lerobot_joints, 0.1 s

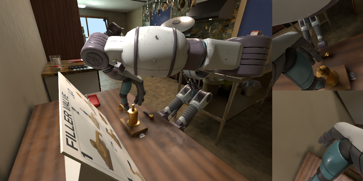R joints 105 53 -29 123 58 -95 139, 752 -231 334, 62 69 -36, 54 -72 -44, 119, tips 21 -14 152, 30 130 154, 6 130 155. L joints 145 50 -103 83 132 -115 -122, 695 340 123, -1 0 -100, 94 33 -1, 45, tips 22 -25 153, 34 -90 155, 9 -92 154. Torso joints 274. Camera 886 757 375, -41 -82 -39, -89 45 -1
{"right_j1.pos": 105.1, "right_j2.pos": 52.7, "right_j3.pos": -29.1, "right_j4.pos": 123.2, "right_j5.pos": 57.9, "right_j6.pos": -94.9, "right_j7.pos": 139.1, "right_grip.pos": 100, "right_thumb_x.pos": 21.3, "right_thumb_y.pos": -13.6, "right_thumb_z.pos": 151.9, "right_index_x.pos": 29.9, "right_index_y.pos": 129.6, "right_index_z.pos": 153.6, "right_middle_x.pos": 5.7, "right_middle_y.pos": 130.3, "right_middle_z.pos": 154.5, "left_j1.pos": 144.9, "left_j2.pos": 50.3, "left_j3.pos": -103.4, "left_j4.pos": 82.8, "left_j5.pos": 132.4, "left_j6.pos": -114.9, "left_j7.pos": -121.6, "left_grip.pos": 38, "left_thumb_x.pos": 21.9, "left_thumb_y.pos": -25.5, "left_thumb_z.pos": 153.4, "left_index_x.pos": 33.5, "left_index_y.pos": -90.0, "left_index_z.pos": 154.9, "left_middle_x.pos": 9.1, "left_middle_y.pos": -91.8, "left_middle_z.pos": 154.1, "t1.pos": 274.1}

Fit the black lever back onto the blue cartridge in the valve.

{"right_j1.pos": 105.1, "right_j2.pos": 52.6, "right_j3.pos": -29.2, "right_j4.pos": 123.2, "right_j5.pos": 57.8, "right_j6.pos": -94.9, "right_j7.pos": 139.1, "right_grip.pos": 100, "right_thumb_x.pos": 21.2, "right_thumb_y.pos": -13.5, "right_thumb_z.pos": 151.9, "right_index_x.pos": 30.0, "right_index_y.pos": 129.5, "right_index_z.pos": 153.6, "right_middle_x.pos": 5.7, "right_middle_y.pos": 130.2, "right_middle_z.pos": 154.5, "left_j1.pos": 147.1, "left_j2.pos": 52.4, "left_j3.pos": -104.4, "left_j4.pos": 82.4, "left_j5.pos": 136.9, "left_j6.pos": -109.4, "left_j7.pos": -109.6, "left_grip.pos": 30, "left_thumb_x.pos": 20.9, "left_thumb_y.pos": -30.5, "left_thumb_z.pos": 153.4, "left_index_x.pos": 33.5, "left_index_y.pos": -84.0, "left_index_z.pos": 154.9, "left_middle_x.pos": 9.1, "left_middle_y.pos": -87.8, "left_middle_z.pos": 155.1, "t1.pos": 274.4}
